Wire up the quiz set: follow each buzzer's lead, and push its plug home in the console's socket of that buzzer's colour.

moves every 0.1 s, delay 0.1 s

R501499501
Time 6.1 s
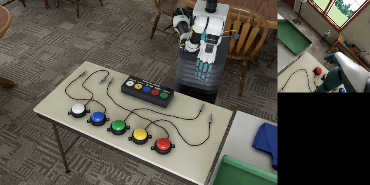C543 R581720523500600500465500406096t515488623i521606624m504606625r487607622l472604602e571732595

Rm500498500
Ri498500500m500481499r500489501l500498501
Ri496500500m500456485r500458494l502476507
Ri495500500m502445462r502437467l506446496
Rm502460457r503450448l507440468
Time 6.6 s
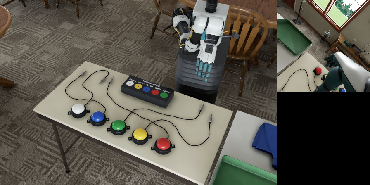C543 R581720523500600500465500406085t515488623i518605624m504571617r487576620l473588608e571732595

Ri498500500m502483470l505463455
Rl501489465
Rm500499494l500500486
Rt500501500i500499500m500500495r500501495l500501494
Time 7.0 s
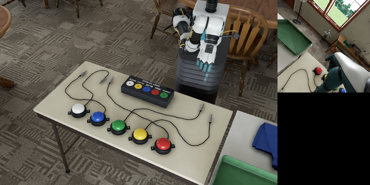C543 R581720523500600500465500406072t515488623i515605624m506543579r490539571l478538564e571732595

R501496501t500512501i500489501
R501492501t500515501i500487501
R501491501t500513499i500485495
Rt500511493i500486487
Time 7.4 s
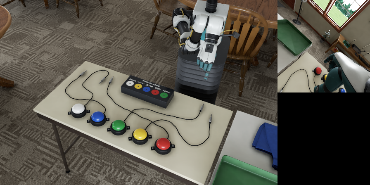C543 R581718523500600500465500406053t515501624i515593625m506543574r490540566l479539560e571731595

Rt500513484i500487483
Rt501510485i501490489
Rt501510489i501490495
Rt500505498i500499500
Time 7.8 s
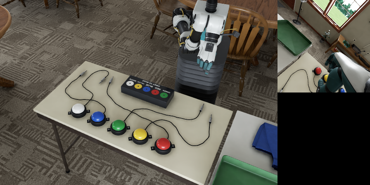C543 R581718523500600500465500406029t516515609i516576608m506543574r490540566l479539560e571730595

Rt501515496i502487495m500500498r500500497l500500498
R502498501t500504499i500498499m501500500r500500499l501500500
R503497501i500499500m500500501
Rt500497501m500500501r500500501l500500501
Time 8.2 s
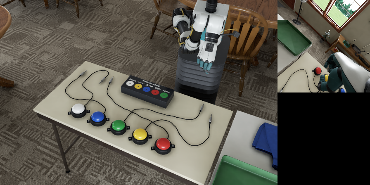C543 R581718523500600500465500406015t517526606i517568606m507543574r490540565l479539559e571730595

Rt501504499i501494499m500500499l500500499
Rt501500500i500500501m500501500l499500500
Rt500499500i500502501m500500501l500500501
R501498502m500500501l500500501
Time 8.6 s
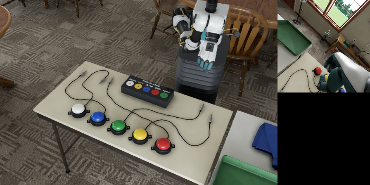C543 R581717523500600500465500406015t517525606i517567607m506544574r490540566l478539559e571729595

R501494503e500496501
R501487503e500489503
R502478503499500501500e500479505
R502473503e500473505
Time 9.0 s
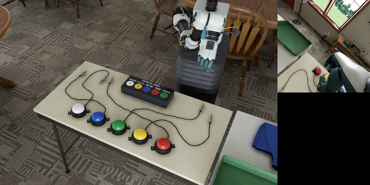C543 R581714523500600500465500406018t517524606i517570608m506544575r490540566l478539560e571727596

R502470503e499469506
R502467504499501501500e500467506
R502469505e501472505
R502472505498500501500e501476504
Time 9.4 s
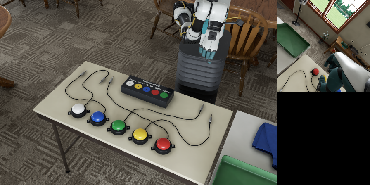C543 R582702524499600499465498406018t517524606i517570608m506544575r490540566l478539560e571715598

R502472505e501477504
R503468506498500500500e501473505
R503464507498500500500e501469505
R503464506498500501500e501470505
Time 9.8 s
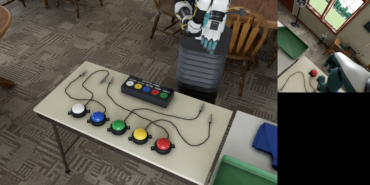C543 R582691526498600496465496406018t517524606i517570608m506544575r490540566l478539560e572705600

R503466506e501471504
R503468505499500501500e501471504
R503470504499500500500e501474503
R502477503499500500500e502480502
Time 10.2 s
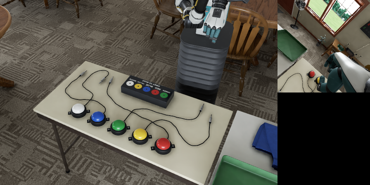C543 R583678528497600495465494406018t517524606i517570608m506544575r490540566l478539560e572693601

R502484502
R502493502
hold
hold
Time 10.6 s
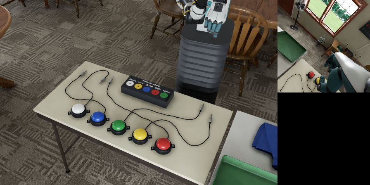C543 R583673529498600494465494406018t517524606i517570608m506544575r490540566l478539560e573688602

hold
hold
hold
B499499504
B497495512
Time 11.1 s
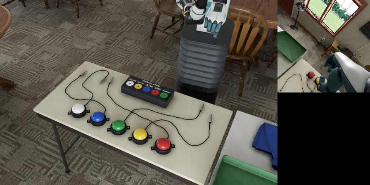C543 R583673529498600494465494406018t517524606i517570608m506544575r490540566l478539560e573688602

B495491524
B493487534
B490484544
B488480553
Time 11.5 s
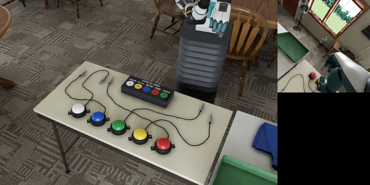C543 R590673530498600494471494405018t517524606i517570608m506544575r490540566l478539560e575688602

B487477562
B486474569
B485472574
B484470578
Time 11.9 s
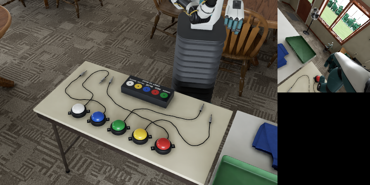C543 R608673536499600494488494401018t517524606i517570608m506544575r490540566l478539560e580688605

R499498501 B483469581
B483468584
B483468584
B483469582
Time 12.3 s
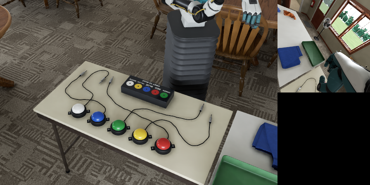C543 R629673549500600494511494401018t517524606i517570608m506544575r490540566l478539560e587688610

B484470578
B485471574
B486474569
B487477563
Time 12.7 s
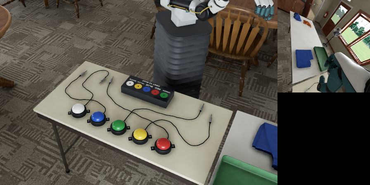C543 R646673566502600494534493406018t517524606i517570608m506544575r490540566l478539560e591687615

B489480554
B490483545
B492487536
B494491525
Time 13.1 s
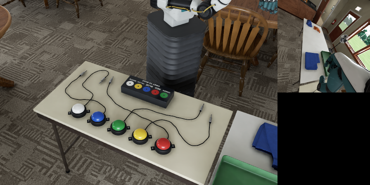C543 R657673580503600494549494413018t517524606i517570608m506544575r490540566l478539560e594687620

B497495513
hold
hold
hold
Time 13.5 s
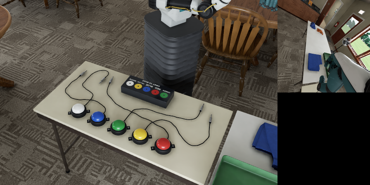C543 R659673585503600494553493415018t517524606i517570608m506544575r490540566l478539560e595687622

hold
hold
hold
R500499501
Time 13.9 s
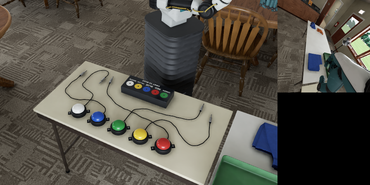C543 R659673585503600494553494415018t517524606i517570608m506544575r490540566l478539560e595688622

R501502500
R501506497501501500500
R500510495502502501500
R499514492502502501500
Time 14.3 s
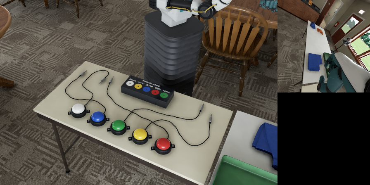C543 R659674584503600495552494415018t517524606i517570608m506544575r490540566l478539560e595688622

R499519490502503501500
R499524487503504501500
R499528486504504502500
R499532484504504503500
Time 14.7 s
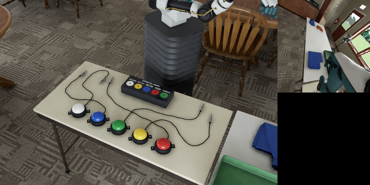C543 R659682580502600498549498413018t517524606i517570608m506544575r490540566l478539560e594693620

R498538482504505503500
R496542481504506503500
R494548480505506503500
R493553480505506504500
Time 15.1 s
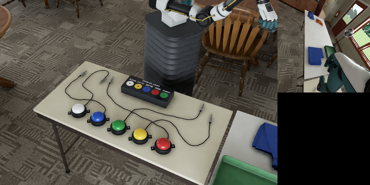C543 R658696573498600504543505410018t517524606i517570608m506544575r490540566l478539560e593700618

R491559480506507504500
R488563481506508505500
R485568482505509506500
R482570483504509506500
